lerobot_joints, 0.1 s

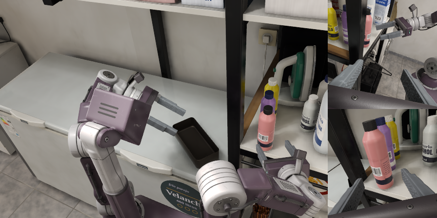R joints 51 -9 141 80 73 -129, 395 -210 1279, 80 50 -32, 53 -85 1, 79. L joints 28 -8 108 57 101 -108, 315 80 1363, 15 -86 -50, -98 -17 1, 81. Torso joints 750. Camera -311 -342 2102, 60 44 -67, 48 -86 -14
{"right_j1.pos": 51.0, "right_j2.pos": -9.0, "right_j3.pos": 140.7, "right_j4.pos": 80.4, "right_j5.pos": 72.8, "right_j6.pos": -129.5, "right_grip.pos": 72, "left_j1.pos": 28.1, "left_j2.pos": -8.1, "left_j3.pos": 108.3, "left_j4.pos": 56.9, "left_j5.pos": 100.5, "left_j6.pos": -107.7, "left_grip.pos": 74, "t1.pos": 749.6}

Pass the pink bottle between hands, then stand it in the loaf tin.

{"right_j1.pos": 51.0, "right_j2.pos": -9.8, "right_j3.pos": 140.0, "right_j4.pos": 80.0, "right_j5.pos": 73.0, "right_j6.pos": -128.0, "right_grip.pos": 72, "left_j1.pos": 28.1, "left_j2.pos": -8.2, "left_j3.pos": 107.2, "left_j4.pos": 57.1, "left_j5.pos": 101.1, "left_j6.pos": -106.7, "left_grip.pos": 74, "t1.pos": 725.2}
